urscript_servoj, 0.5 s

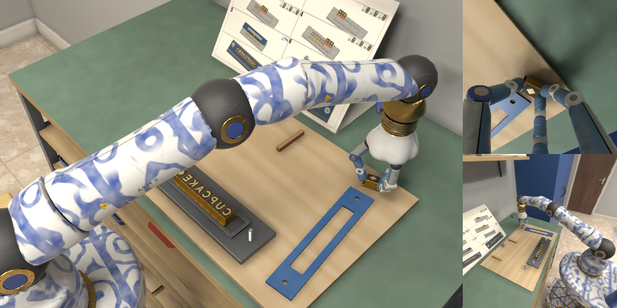R joints 7 66 -11 39 10 77 49, 692 -118 35, 0 1 -100, 45 -89 -1, 17, tips 0 -34 146, 7 4 147, -7 4 146. Torso joints 522. Base. Camera 103 -476 778, 39 58 -72, 82 -58 -2
servoj([0.1275, 1.1458, -0.1853, 0.6722, 0.1828, 1.3370, 0.8552])
rq_move(224)
set_thumb([0.000, -0.034, 0.146])
set_index([0.007, 0.004, 0.147])
set_middle([-0.007, 0.004, 0.146])
set_torso([0.522])
set_base([0.000, 0.000, 0.0000])

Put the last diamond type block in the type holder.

servoj([0.1045, 0.9231, -0.1705, 0.9300, 0.1500, 1.2996, 0.7079])
rq_move(251)
set_thumb([0.000, -0.027, 0.145])
set_index([0.004, 0.001, 0.145])
set_middle([-0.003, 0.001, 0.144])
